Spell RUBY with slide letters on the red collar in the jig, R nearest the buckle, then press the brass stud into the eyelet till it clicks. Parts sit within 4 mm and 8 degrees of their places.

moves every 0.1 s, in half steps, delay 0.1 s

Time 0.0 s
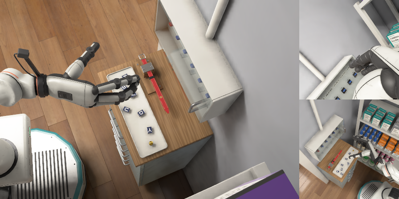C570 R479723359569523569572492431136t521485675i530648677m506649678r482650673l460647646e316738301

hold
Ri499500500m500498500
Ri497500500m500473498r500485502l500497502
Ri494500500m501437479r501441491l502469509
Ri493500499m502422446r502416458l509424494
Rm503443439r503428424l511413455
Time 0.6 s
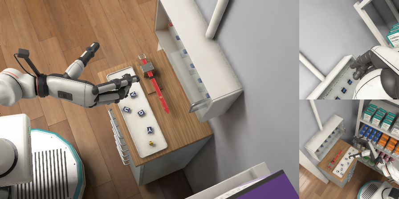C570 R479723359569523569572492431111t521484675i524647677m507586655r483590662l464610655e316738301

Rm502476456r501466433l506444432
Rr501494464l502483451
Rm500498491l501501480
R501500498m500500493r501500497l500502494
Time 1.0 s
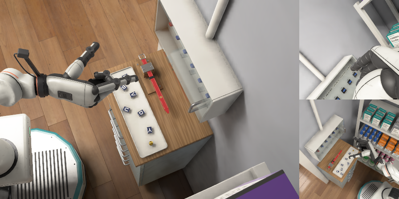C570 R479723359569523569572492431097t521484675i522643678m509561611r485557595l469554590e316738301

R501494498l501502495
R500482500e500482500
R498464499l501500498e500464500
R499452497r500501500e500456500
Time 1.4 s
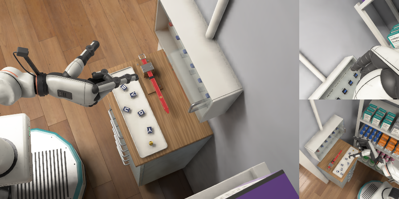C570 R479719359569523569572492431097t521484675i522643678m509562606r486556594l470556585e316734301

R499446497e502456501
R501452498e502458501
R500460500e500460500
R501464498e498460499
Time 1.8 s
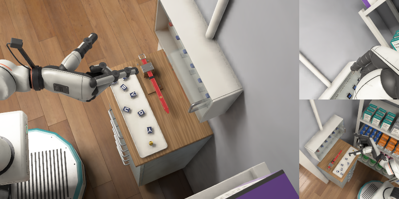C570 R479709359568524569572492431097t521484675i522643678m509562606r486557594l470555585e316725301

R499472497e497460498
R499488497e498476499
hold
hold
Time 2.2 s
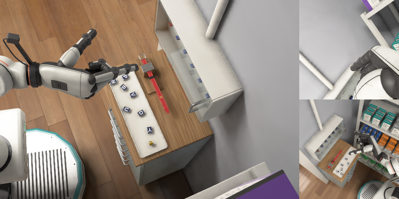C570 R479705358569524569572492431097t521484675i522643678m509562606r486557594l470555585e316719301

hold
hold
R500498500 B499501500
B494508500
B485520500
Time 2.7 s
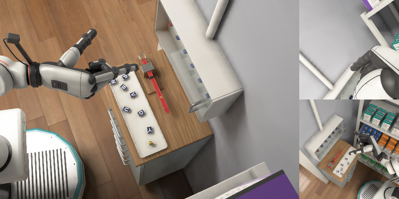C570 R478705359568524569572492431097t521484675i522643678m509562606r486557594l470555585e315720302

B477531500
B472538499
B473537499
B478530500
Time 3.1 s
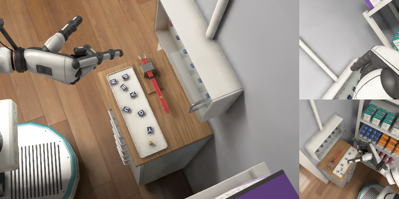C570 R464705373569523569572492431097t521484675i522643678m509562606r486557594l470555585e302720315

B487516500
hold
hold
hold
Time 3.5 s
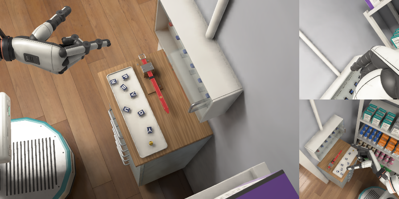C570 R461705375569523569572492431097t521484675i522643678m509562605r486557594l470555585e298720319

hold
hold
hold
hold
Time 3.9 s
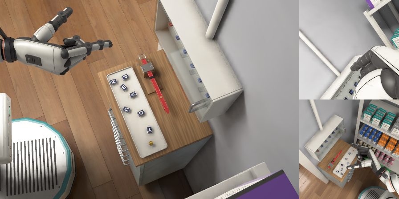C570 R461705376569524569572492431097t521484675i522643678m509562605r486557594l470555585e298720319

R502504501496498499500t500503501i499499500
R503512502491496496500t500508501i499494500
R505524506483492493500t500511501i500491500
R508532510475490490500t500512501i500493499
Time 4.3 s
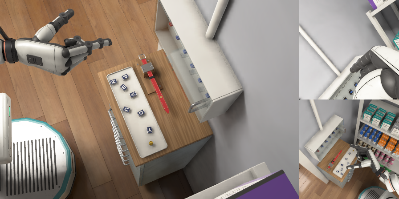C570 R461708377567527569574485434085t522492677i521635680m509562605r486557594l470555585e298719319

R511536512470488487500t499512500
R509538511470486487500t500512500i500495499
R508540513469486486500t500511500i500491500
R507540512469486486500t500511500i500490500
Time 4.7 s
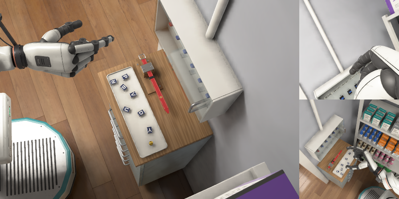C570 R463717380563537568577464448066t521507677i521626678m509562605r486557594l470555585e299719321

R507542512469486486500t500511500i500490500
R507540512470486487500t500510500i500490500
R507542512470486487500t500509500i500490500
R504540512470486487500t500509500i500489500
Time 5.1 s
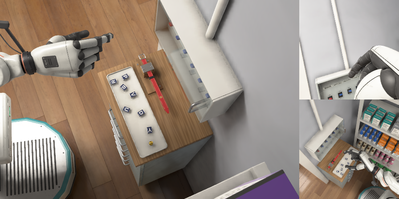C570 R465726382561546564577445467047t521519677i521613679m509562605r486557594l470555585e301717324

R504544512469486486500t500509500i500488500
R505544511470486484500t500509500i500487500
R505544511471486485500t500510500i500493500
R504546512471484485500t500500499i500497499
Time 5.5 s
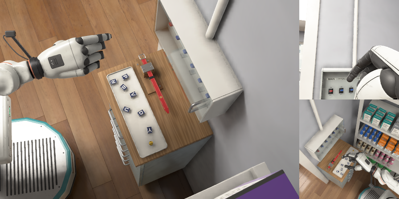C570 R466737385560554559572431490029t521530677i522600679m509562605r486557594l470555585e305716326

R504544512470484484500t501511498i501486497m500500498r500500498l500500498
R503546509470484484500t500501500i500497500m500500501r500500501l501500500
R503546509471484485500t500503501m500500501r500500501l500500501
R503546509471486485500t500502500i500499500m500500501r500500501l500500501
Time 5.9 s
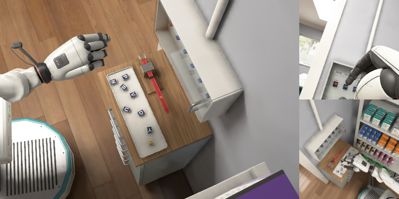C570 R467747387560560552563424515023t522534676i522595678m509561605r486557594l470555584e310714328

R503546509471486485500t500501500i499502500
R500548510472484484500
R502550508471482483500
R502548508471484483500
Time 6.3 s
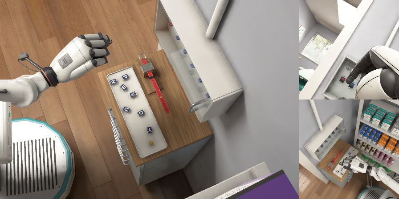C570 R467758389563563545550423539022t522536676i522596678m509562605r486557594l469555585e316713329

R503548507472484484500
R501550506471482485500
R501550506471482485500
R500548507472484484500
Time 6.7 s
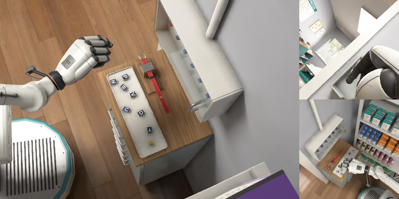C570 R468769391566565539534428561022t522536676i522596678m509562605r486557594l469555585e323712330

R501552506474482482500
R499550504474482482500
R501550503472482484500
R501552503472482484500
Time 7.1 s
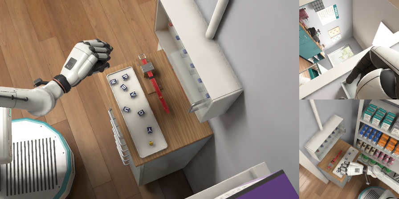C570 R468780392570563534516440578022t522536676i522596678m509562605r486557594l469555585e331711331

R502552501475482483500
R501552503475482483500
R501552503472482484500
R499552502472482484500
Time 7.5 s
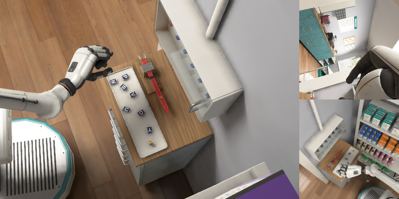C570 R469792392574560531497456590022t522536676i522596678m509562605r486557594l469555585e339711332

R499554502474480482500
R500554500475480483500
R501554498475480483500
R501552498476480481500
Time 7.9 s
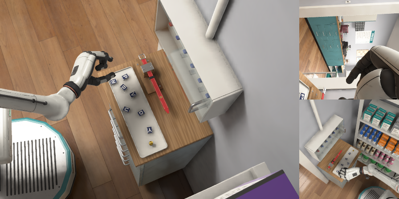C570 R470804393577555531479477595022t522536676i522596678m509562605r486557594l469555585e347712333

R498550499478480483500
R498548499478482485500
R499534497485486490500
R499520497490492493500
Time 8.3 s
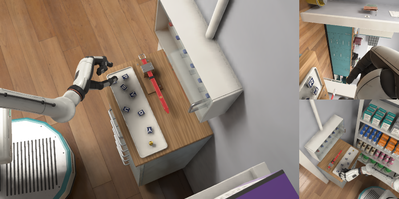C570 R470813393579551534464494593022t522536676i522596678m509562605r486557594l469555585e354713333

hold
R498500499
hold
hold
hold
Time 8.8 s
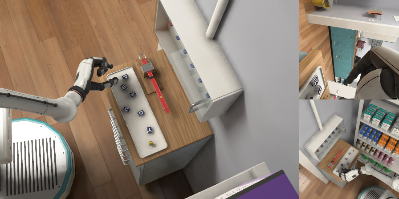C570 R470815393579551534463497593022t522536676i522596678m509562605r486557594l469555585e355714334

hold
R497496498
hold
hold
hold
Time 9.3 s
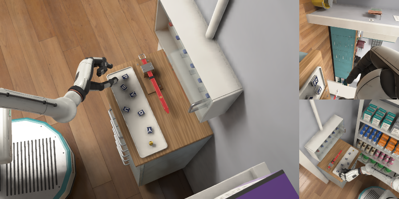C570 R470814393579551534463497593022t522536676i522596678m509562605r486557594l469555585e354714333

R498520496
R498542496
R499552494
R499548494
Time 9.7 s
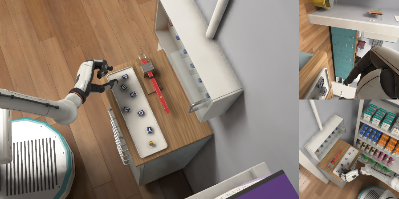C570 R470822392579551534463497593022t522536676i522596678m509562605r486557594l469555585e359715334

R496530495500502500500
R497510498
hold
hold
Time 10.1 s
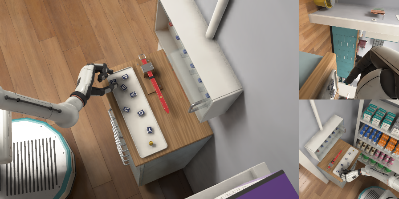C570 R470826392580551533464497593022t522536676i522596678m509562605r486557594l469555585e362716334

R501508484499500487500
R501520470498500474500
R500526464497500469500
R503526468497500472500
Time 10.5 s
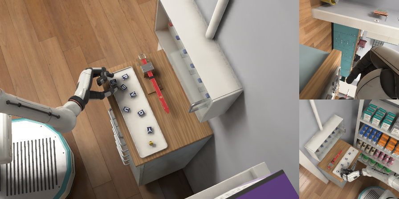C570 R471829387586539533463503593022t522536676i522596678m509562605r486557594l469555585e365717333

R502524479497500483500
R498522492499500494500
R498514499
R498508499
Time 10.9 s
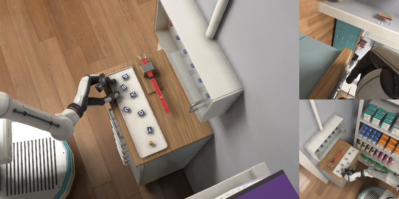C570 R471833384589532532464507593022t522536676i522597678m509562605r486557594l469555585e371719332

R500502500
R502502501
R507500507
R512500511i500501500
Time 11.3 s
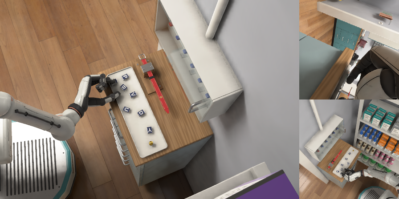C570 R472833385589532532464507593022t522536676i521596678m509562605r486557594l469555585e372720333

R513500509
R510498507
R505496503
R502494501i500501500
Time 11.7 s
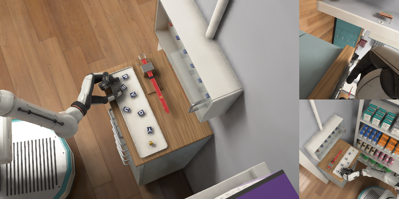C570 R475833387589533532464507593022t522536676i521597678m509562605r486557594l469555585e373720333

R498486499
R497478501499500502500
R495472511501500513500
R491470523503500524500
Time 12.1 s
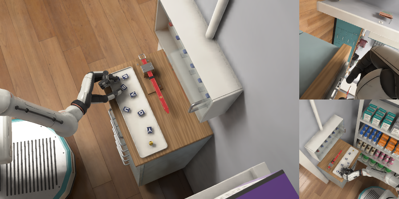C570 R474830388587536532463505593022t522536676i522597678m509562605r486557594l469555585e369718333

R490470529503500528500
R488474528504500527500
R492484516503500517500
R497492505501500506500
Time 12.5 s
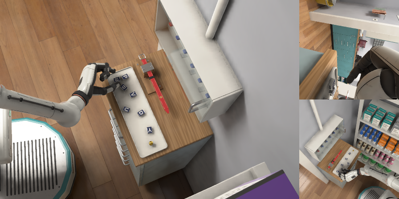C570 R472826393580551533464497593023t522536676i522597678m509562605r486557594l469555585e363716335

hold
hold
R498506499t500502500i500498500
R498516499t500504500i500496500
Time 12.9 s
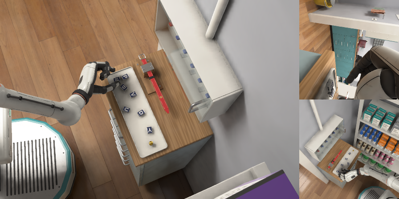C570 R472826393580551533464497593022t522536676i522597678m509562605r486557594l469555585e364716335

R498522499500498500500i500496500
R499522497t500504500i500495500
R499522497t500503500i500495500
R497520498t500503500i500495500
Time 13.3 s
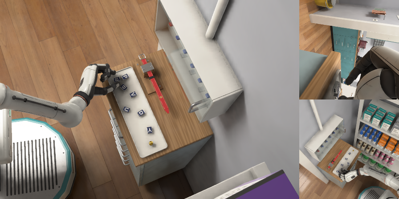C570 R472831393579551534463497593015t522541676i522592678m509561605r486557594l469555585e368718335

R496518499t499500500i499500500
R498518499t500510498i501490497m500500499r500500498l501500499
R498512499t500501500i500499500m500501500r500500501l501500500
R498506499t501506499i501493499r500500499l501500499
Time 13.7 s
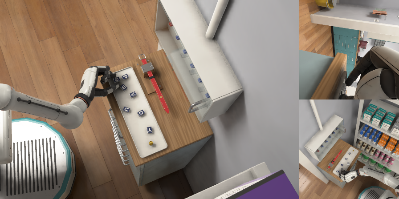C570 R472835393579551534463497593006t522546676i522585677m509562604r486557593l470555584e371719335

Rt501514496i502486496m500500496r500501496l500501497
R498500499t501517495i502483494r500500496l501500496
Rt501511497i501489497m500500495r500500496l501501496
Rt501503499i501497499m500500495r500500496l501501496
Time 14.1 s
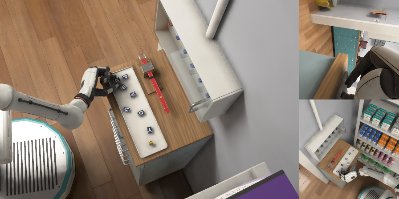C570 R472836393579551534463497593004t521548675i522583677m509562601r486557589l470556581e371720335

Rt501502500i500499500r500500496
Ri501497499m500500496r500501496l500501497
R498500499t501504499m500500496r500501496l500501497
Ri500496499m500500496r500501496l500501497
